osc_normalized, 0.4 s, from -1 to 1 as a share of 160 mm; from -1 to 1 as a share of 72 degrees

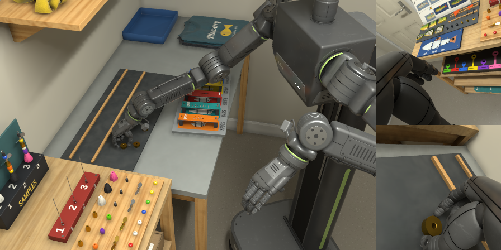R 650 -237 843, 0 1 -100, 100 -6 0, 18, tips 13 18 105, 13 60 105, 5 36 63, -8 34 56, -18 33 50. L 381 390 1193, 0 0 -100, -99 -17 0, 81, tips 13 10 103, 18 -89 104, 3 -90 105, -11 -90 102, -24 -88 86. Base. Camera 698 927 1963, -19 -72 -67, -96 27 -2

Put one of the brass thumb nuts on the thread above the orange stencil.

[0.000, 0.000, 0.000, 0.000, 0.000, 0.000, 1.00, 0.001, 0.031, 0.001, 0.001, -0.034, 0.001, 0.000, 0.000, 0.000, 0.000, 0.000, 0.000, 0.000, 0.000, 0.000, 0.000, 0.000, 0.000, 0.000, 0.000, 0.000, -1.00, 0.000, 0.000, 0.000, 0.000, 0.000, 0.000, 0.000, 0.000, 0.000, 0.000, 0.000, 0.000, 0.000, 0.000, 0.000, 0.000, 0.000, 0.000]
